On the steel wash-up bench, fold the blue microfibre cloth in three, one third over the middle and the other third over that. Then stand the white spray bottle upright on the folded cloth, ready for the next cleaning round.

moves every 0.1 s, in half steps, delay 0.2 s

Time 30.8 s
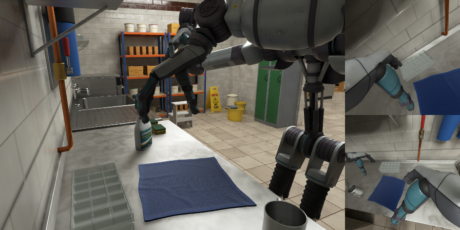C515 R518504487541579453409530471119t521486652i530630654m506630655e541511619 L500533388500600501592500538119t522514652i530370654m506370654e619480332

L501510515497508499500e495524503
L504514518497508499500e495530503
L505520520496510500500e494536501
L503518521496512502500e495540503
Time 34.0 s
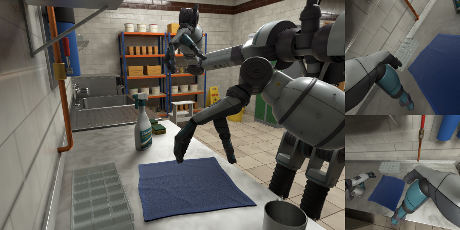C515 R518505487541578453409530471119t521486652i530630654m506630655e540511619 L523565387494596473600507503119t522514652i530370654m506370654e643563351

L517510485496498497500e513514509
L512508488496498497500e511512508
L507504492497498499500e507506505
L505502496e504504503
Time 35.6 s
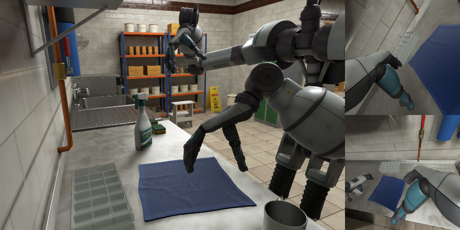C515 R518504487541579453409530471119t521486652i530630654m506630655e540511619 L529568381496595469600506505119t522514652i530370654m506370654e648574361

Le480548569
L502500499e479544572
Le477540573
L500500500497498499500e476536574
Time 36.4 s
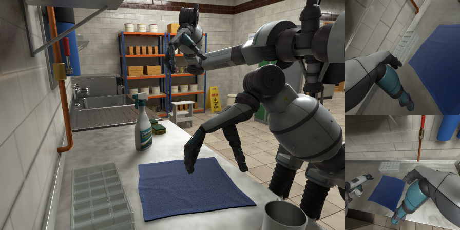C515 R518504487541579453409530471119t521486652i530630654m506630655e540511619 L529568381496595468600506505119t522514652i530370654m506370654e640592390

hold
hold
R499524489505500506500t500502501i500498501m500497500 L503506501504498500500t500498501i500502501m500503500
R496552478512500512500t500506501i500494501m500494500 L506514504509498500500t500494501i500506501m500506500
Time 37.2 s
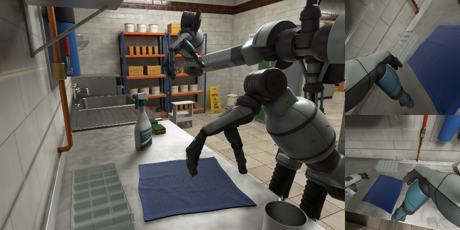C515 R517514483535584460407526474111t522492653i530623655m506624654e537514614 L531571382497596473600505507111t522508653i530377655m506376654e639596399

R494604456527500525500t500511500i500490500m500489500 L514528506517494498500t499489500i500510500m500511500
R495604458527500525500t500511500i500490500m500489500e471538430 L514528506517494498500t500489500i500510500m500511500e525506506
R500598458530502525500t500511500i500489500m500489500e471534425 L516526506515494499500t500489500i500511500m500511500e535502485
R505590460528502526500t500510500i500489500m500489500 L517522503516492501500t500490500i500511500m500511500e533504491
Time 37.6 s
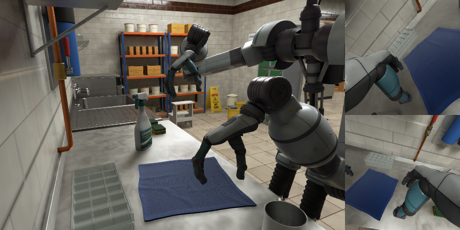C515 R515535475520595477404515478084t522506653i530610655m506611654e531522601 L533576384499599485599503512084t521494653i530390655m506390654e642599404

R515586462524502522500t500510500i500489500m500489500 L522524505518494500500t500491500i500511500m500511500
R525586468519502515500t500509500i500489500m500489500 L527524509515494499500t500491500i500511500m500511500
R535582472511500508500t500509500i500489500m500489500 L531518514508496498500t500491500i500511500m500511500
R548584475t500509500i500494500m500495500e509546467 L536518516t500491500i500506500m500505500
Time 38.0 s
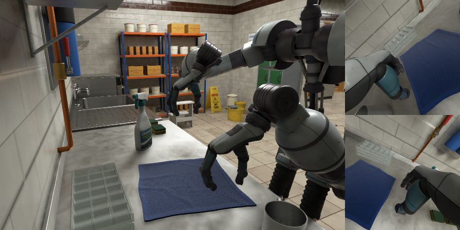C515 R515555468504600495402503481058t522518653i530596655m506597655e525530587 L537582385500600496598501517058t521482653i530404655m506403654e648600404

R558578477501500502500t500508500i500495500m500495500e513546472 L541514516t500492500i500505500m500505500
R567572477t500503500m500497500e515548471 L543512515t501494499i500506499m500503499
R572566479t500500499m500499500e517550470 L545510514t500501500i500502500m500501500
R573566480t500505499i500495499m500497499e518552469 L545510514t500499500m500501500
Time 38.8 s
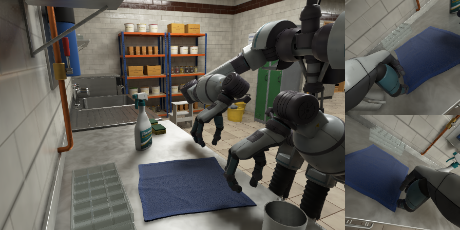C515 R537583459500600500402500481031t522532653i530582654m506584654e530550572 L552587391500600500598500519033t521470653i530416655m506415654e664604410

R500502500 Lt500501500
hold
R500500500
hold
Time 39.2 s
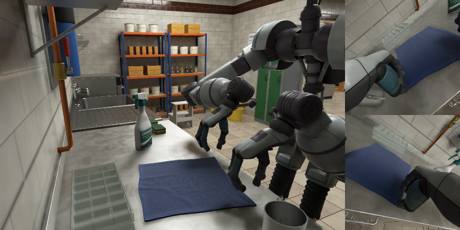C515 R542587458500600500402500481032t522532653i530584654m506584654e531552571 L555587392500600500598500519032t521468653i530416655m506416654e667604411

R500508500 L499510498
R501526502 L499526498
R501542502 L497540499
R503548501 L497544499
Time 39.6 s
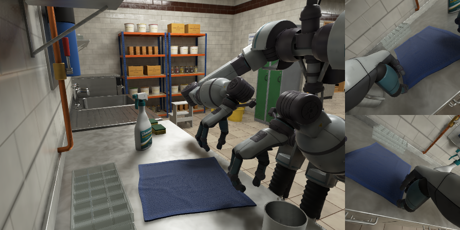C515 R542588458500600500402500481032t522532653i530584654m506584654e531552571 L555588392500600500598500519032t521468653i530416655m506416654e667604411

R503542501e511510508 L497542499
R501534502e506506508 L499536498
R498526501e505504506 L500526500
R500522500e506506504 L500522500
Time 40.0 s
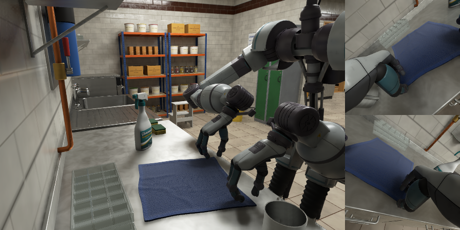C515 R542595458500600500402500481032t522532653i530584654m506584654e534555573 L554595392501600500598499519032t521468653i530416655m506416654e672605414

R502512499 L500516500
R502512499t500502500 L500516500
Rt500506499i500497500m500499500
Rt501511498i500494499m500497500 Lm500499501
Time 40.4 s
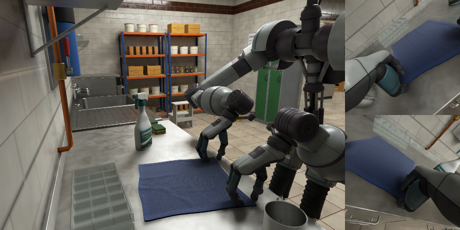C515 R542600458499600500402499481031t522532653i530584654m506583654e535556573 L554599392499600500598501519032t521468653i529416654m506416654e674605415

Rt501511498i500494499
Rt500506499m500498500
Rt500500501i500499500 Lt500500501i501499501
Rt500497501i500501501m500500501
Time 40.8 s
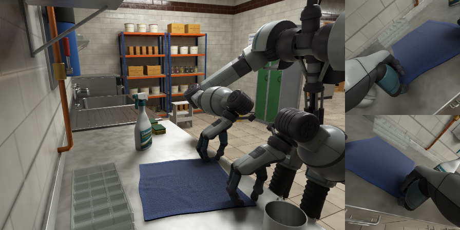C515 R542600458499600499402499481019t522541651i529580653m506581653e535556573 L554599392499600500598501519032t521468653i529416654m506416654e674605415

Rt500504499i500496500m500497501 L500514500t500498500i500502500m500502500
R500510500t502517494i500488497m500493499 L500512500t500495500i500505500m500504500
Rt503527489i500481494m500490497 Lt500495500
R500510500t502523491i500484495m500492498 Lt500495500i500505500m500504501
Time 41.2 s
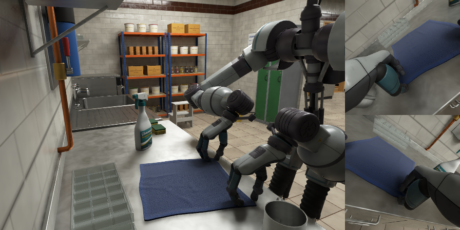C515 R542600458499600499402499481017t522541652i529578653m506579653e535556573 L554599392499600500598501519031t521467653i530416655m506416654e674605415

Ri500488496m500495499 Lt500494500i500505500m500504501
Ri500488496m500495499 Lt500494499i500505500m500504500
Rt502514494i499487495m500495499 L499512498t500494499i500505500m500505500
Rt502515494i499486495m500494499 Lt500494499i500505500m500504500
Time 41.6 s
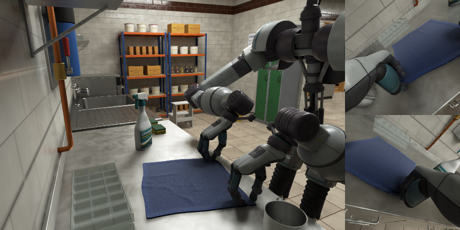C515 R542600458499600500402499481000t523557647i530569651m506570651e535556574 L554599392499600500598501519021t521463654i530422654m506422654e674605415

Rt503516494i499485495 Lt500496500i500504500m500504500
Rt503517493m501494498 Li500504500m500504500
Rt503518493i500484494m501494498 Lt500497500i500504500
Rt503519492i500483493m501493498 Lt500496500i500499500m500504501
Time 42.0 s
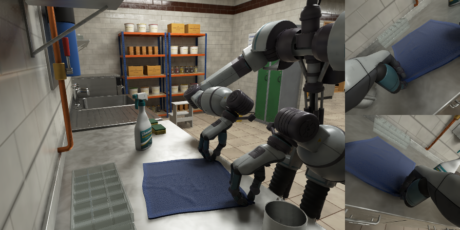C515 R542600458499600499402499481000t522557647i529569652m506568651e535556574 L554599392499600500598501519010t521457653i530427654m506427654e674605415

Lt500496500
Rt503519491i499482493m500493497 Lt500495500m500504500
Rt503520491m500493497 Lt500495500m500504501
Lt500494500m500499501
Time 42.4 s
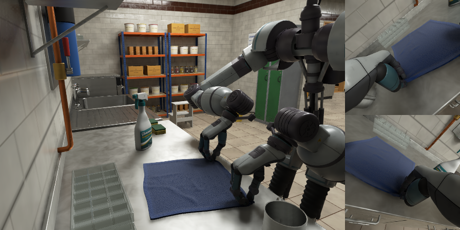C515 R542600458499600499402499481000t522557649i530568653m507567652e535556574 L554599392499600500598501519003t521454653i529430654m506432654e674605415

Ri499481492m500492497 Lt500493499i500498501m500499500
Rt503521490 Lt500491497i500502500m500502499
Lt502479492i500510496m500508497
Lt504468486i500518493m500512495
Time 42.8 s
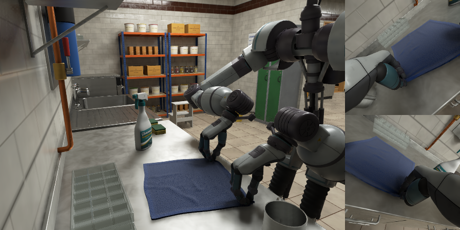C515 R542600458499600499402499481000t522557649i530568653m506566653e535556574 L554599392500600500598500519001t521452654i529429654m506433654e674605415

R500504500t503522490 L499504498t504464483i500520491m501513494
R502492499i498481492 L499490498
R502476499 L499474498
R500458500i499479491m501492496 L500458500
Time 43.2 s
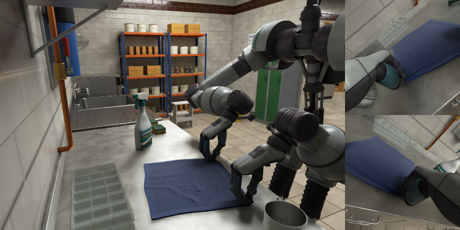C515 R542600458499600499402499481000t522557649i531568653m506565653e535556574 L554599392500600500598500519000t522450653i530431654m506435654e673605415

R503452501t504522489e487482491 L503452501
R505456502e486484489 L505456502
R504468500e491488491 L504468500
Re496496495
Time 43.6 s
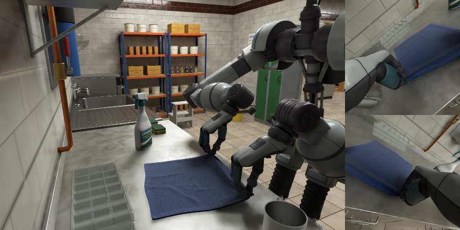C515 R542592458500600500402500481000t521557649i527569654m506564652e533554572 L554591392500600500598500519000t523449653i532431654m507435654e669604412

R500498500
R501504502
hold
hold
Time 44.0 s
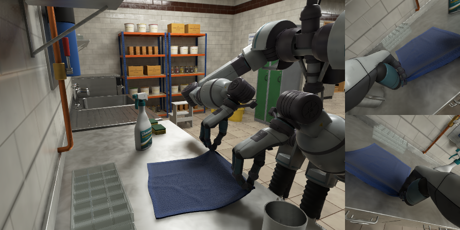C515 R543588458500600500402500481000t521557649i527569654m506564652e532553571 L555587392500600500598500519000t523449653i532431654m507435654e667604410

hold
hold
R488496499 L488496497
R473490495 L473490495
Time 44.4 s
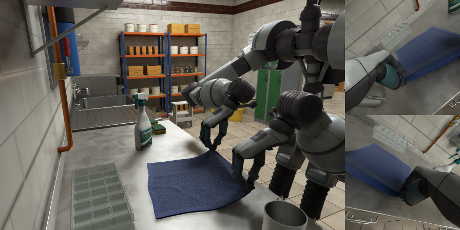C515 R543588458500600500402500481000t521557649i527569654m506564652e532553571 L555587392500600500598500519000t523449653i532431654m507435654e667604410

R456486492 L456484492e447494492
R449486491 L446484490e440494491
R445490491 L441488488
R444500489 L442500490
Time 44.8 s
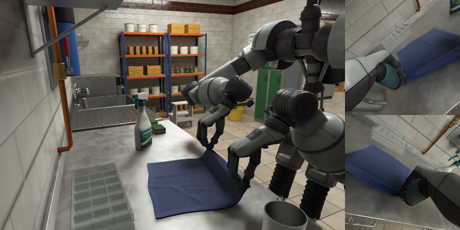C515 R538586457500600500402500481000t521557649i527569654m506564652e530551571 L550585391500600500598500519000t523449653i532431654m507435654e661603409

R444512489e495488507 L444512489
R446522490e497490508 L445522491
R450530493e500496509 L449530491e487492482
R455532495e503500505 L454532493e499488465
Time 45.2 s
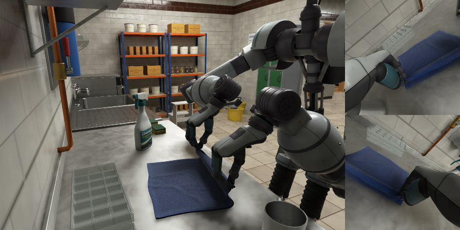C515 R527586455500600500402500481000t521557649i527569654m506564652e529548572 L538584389501600500598499519000t523449653i532431654m507435654e649601407

R469534495e504504505 L467534491e506492471
R480532496 L480532494
R490528498 L490530498
R494522501 L494524501
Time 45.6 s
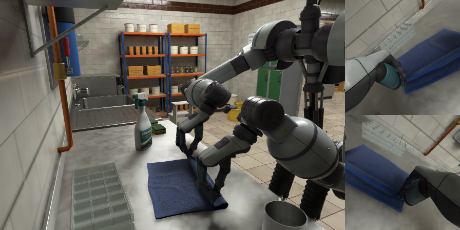C515 R518592454500600500402500481000t521557649i527569654m506564652e529547573 L529591387501600500598499519000t523449653i532431654m507435654e647599402

hold
L500506500
hold
hold
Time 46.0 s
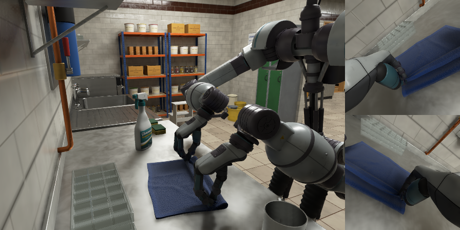C515 R516596453500600500402500481000t521557649i527569654m506564652e530549574 L527595387501600500598499519000t523449653i532431654m507435654e648600402

hold
R500502500
hold
R500504500
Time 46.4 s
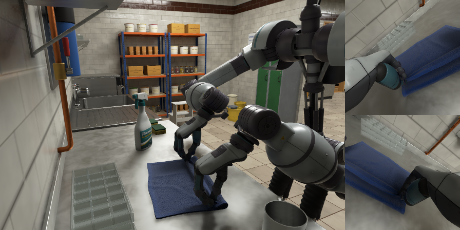C515 R516596453500600500402500481000t521557649i527569654m506564652e530549574 L527595387500600500598500519000t523449653i532431654m507435654e648600403

hold
hold
hold
R497500499t504519491i502481491m501495497 L497502499t502470486i498516493m499509495
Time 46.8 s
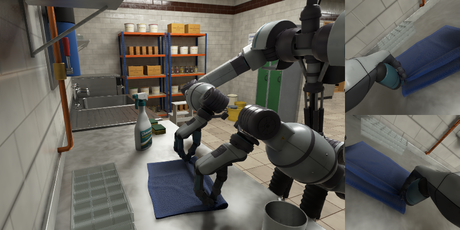C515 R516597453500600500402500481000t521557649i527569654m506564652e530549574 L527595387500600500598500519000t523449653i532431654m507435654e648600403

R492500497t502502498i502494496m500505500 L492502497t500489494i498504497m499498498
R486502498t500481503i501510500m500516502 L486500498t499511499i498490500m499485500
R480502496t500474504i501515501m500517502 L480500496t498519500i499486501m500481501
R476500496t500475504m500515502 L473500495t499523501i500485501m500482501
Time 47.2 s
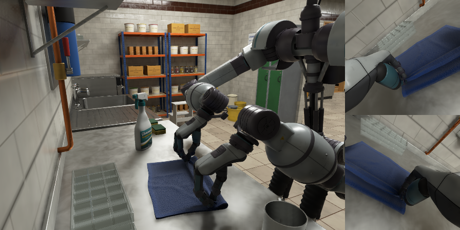C515 R515596453500600500402500481000t521557649i529569654m506565652e530549574 L527596386500600500598500519000t523449653i531430653m506435653e648600402

R469498495t500488502i501508501 L469498495t499513501i500492501m500492501
R461498492t500497500m500503500e491486495 L461496492t500504500i500498500
R454496491 L454498491t500499500m500501500
R444494489 L446498490i500501500
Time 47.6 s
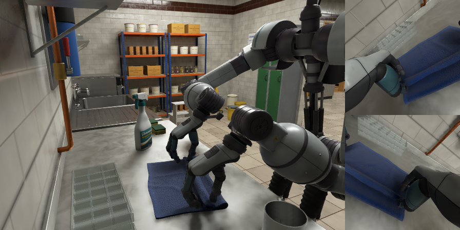C515 R511596452500600500402500481032t521531653i530583655m506584654e529548573 L521595386500600500598500519034t521469653i530415654m506415654e643598402

R442494490 L442494490
R444482489 L444480489
R446470490e484478490 L446470490
R442472490e483476488 L443474492e447474483
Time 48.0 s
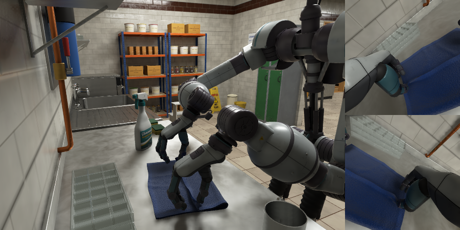C515 R500596450500600500402500481032t521532653i530584655m506584654e527545571 L511595383501600500598499519032t521468653i530416654m506415654e634595401

R436484491e485480487 L437484493e456466464
R430492487 L432492493e457464465
R432494488 L436492491e455470484
R455496495 L460496495501502502500
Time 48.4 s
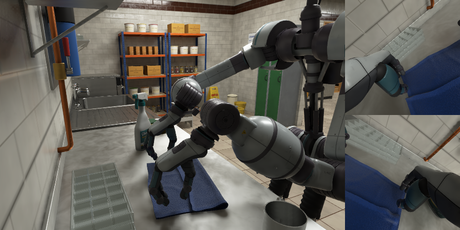C515 R488591448500600500402500481032t521532653i530584655m506584654e524541569 L499590382501600500598499519032t521468653i530416654m506415654e623590396

L484498499
R501498502
L503498501
hold
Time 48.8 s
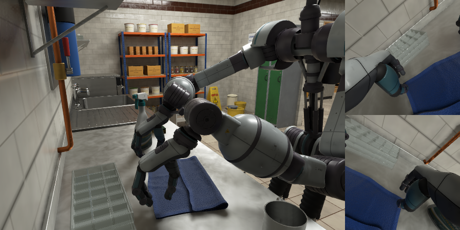C515 R478590447501600500402501481032t521532653i530584655m506584654e523539567 L490589380501600500598499518032t521468653i530416654m506415654e616585394

hold
L500502500
L500502500
hold
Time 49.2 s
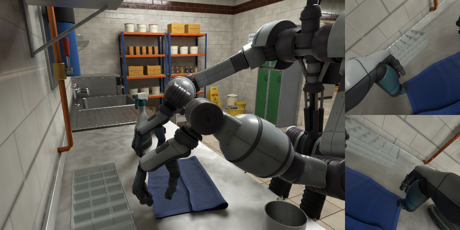C515 R479590447500600500402500481032t521532653i530584655m506584654e523540567 L490589380500600500598500518032t521468653i530416654m506415654e616585394

hold
hold
R499516503500502500500 L500516500
R500530504 L503530501500502500500
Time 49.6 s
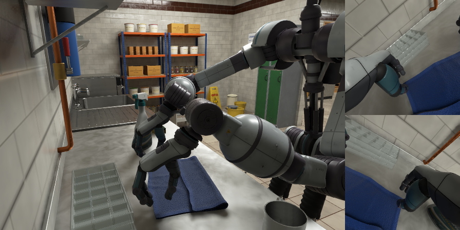C515 R479590447500600500402500481032t521532653i530584655m506584654e523540567 L490589380500600500598500518032t521468653i530416654m506415654e617585394

R503540505500502500500 L503540501
R502534504500502500500 L502534499500502500500
R501530502500502500500 L500528500
R500526500 L500526500
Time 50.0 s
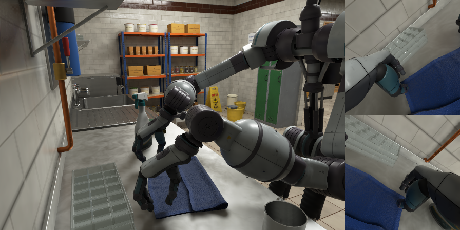C515 R479595447500600500402500482032t521532653i530584655m506584654e524542567 L491594380500600500598500518032t521468653i530416654m506415654e618587395

R500520500 L500520500
R500514500 L500516500
R501514502
R500514500 L500512500
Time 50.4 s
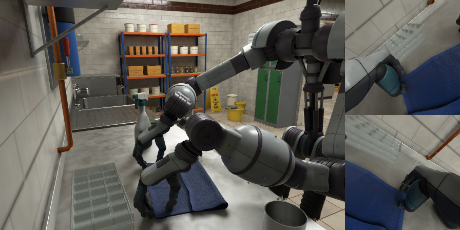C515 R479600448500600500401500483033t521531653i530584655m506584654e525544567 L491599380500600500599500517032t521468653i530416654m506415654e620588395

Rt500499501 Lt500501501
hold
Rt501500501i500498500m500499500 Lt501495499i500504499m500502499
Rt501503500i500495500m500496500 Lt502483496i500512497m500507498
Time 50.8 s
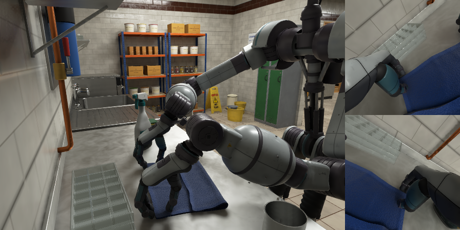C515 R479600448501600500401500483031t521533653i530584655m506584654e525544567 L491599381501600500599499517031t521467652i530416654m506415654e620588396

Rt500504500i500495500 L496512497t504472491i500519495m501511497
R496514500i500495500m500495500 L495512498t504472490i500518494m501510497
Rt501498500i500495500m500495500 L495508498499500503500t502481493i499513496m500508498
Ri500495500 Lt502484494i499512496m500506499
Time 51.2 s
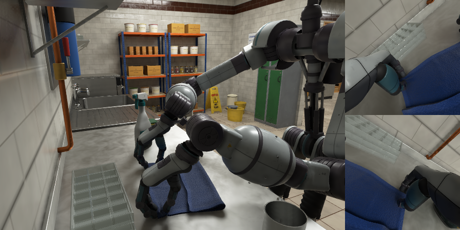C515 R480600448501600500401501483026t521534653i530580655m506581654e525544567 L491600381501600500599499517007t522452649i530427652m506422652e620588396

Ri500494500m500495500 Lt502483494i499513496
R498514501i500494500m500495500 Lt502482493i500515495m500505499
Ri500494500m500495500 Lt503481492i500516494m500506498
Ri500493500m500495500 Lt503480492i500517494m500507498
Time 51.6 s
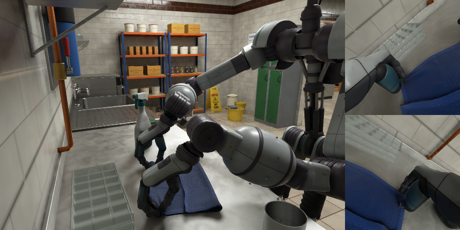C515 R479600448501600500401501483022t521533653i530576655m506577654e525544567 L491600381500600500599500517000t522448648i529428652m506429651e621588396

Ri500493500m500495500 Lt502479491
Ri500492499m500495500 Li499518493
Ri500492499m500495500 Lt502478491i499519493m501506498
Rm500495500
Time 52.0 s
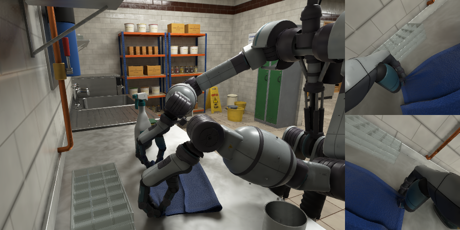C515 R479600448500600499401500483016t521533653i530568656m506570654e525544567 L491600380499600500599501517000t523447649i530429653m506431652e621588396

Rm500495500 Lt503477490m500507498
Rt500501501m499500500 Lt503476489i500520492m500508497
Rt501513498i499492497m500497498
Rt503526493i499484493m501493496 Li499521492
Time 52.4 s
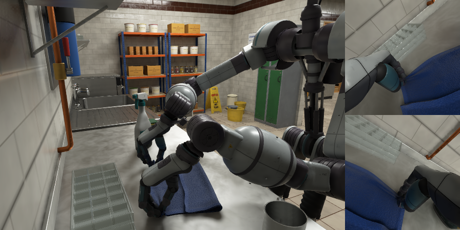C515 R479600448500600500401500483008t521534652i530560654m506564655e525544567 L491600381499600500599501517000t523448650i530430653m506432652e621588396

Rt504535488i498480490m501489494 Lt502475489
Rt504534488 Lm500507497
R498512501m500494497 L499508498
R500498500t504533488m501494498 L499498498t502474488i498521491m501508497
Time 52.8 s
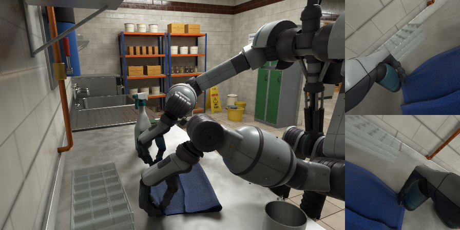C515 R479600448501600500401500483000t521538652i527558653m506558651e525544567 L491600381499600500599501517000t523447650i531431654m506433652e621588396

R502484499t504534487m501493497e495488503 L502484499
R506466499m501493497e491482504 L508466498i498522490
R514452502e492478506 L516454501m500508496
R525454506 L524454504
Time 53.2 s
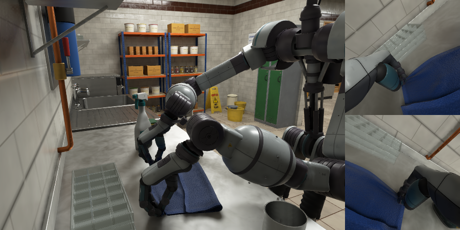C515 R479599448500600500401500483000t522540653i530559654m507556652e525544567 L491598381500600500599500517000t523443649i530434653m506434653e620588395

R525460506 L525460506
R515478504 L516478501
L506496499
hold
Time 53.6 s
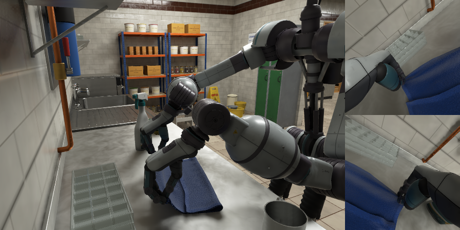C515 R483589448499600500401499483000t522540653i530559654m507556652e524540569 L495588381499600500599501517000t521444649i526432654m505435653e620587394

hold
hold
hold
hold
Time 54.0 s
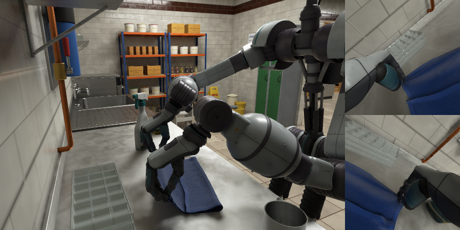C515 R484588448500600500401500483000t522540653i530559654m507556652e523540569 L495588381500600500599500517000t521444649i526432654m505435653e621587393

R512494501 L512494501
R524484504 L524484504
R539474508 L541474507
R549476510 L551474509
